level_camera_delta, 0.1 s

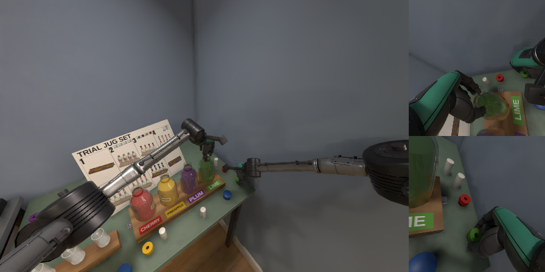R 183 579 473, 0 100 0, 8 0 100, 17, tips 15 23 125, 15 68 126, 6 44 74, -10 40 66, -21 39 60. L 19 423 481, 0 100 1, -41 1 -91, 32, tips 15 -22 125, 21 -66 126, 4 -72 126, -14 -63 122, -28 -64 109. Base. Head -4 29. Camera 595, 0 55 84, 100 0 0

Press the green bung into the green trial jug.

R497487502500499500484t502520494i503479493m500500497r500500497l500500497 L470473492500494500530t500513500i500475498m500483498r501482500l501480500 B500500500
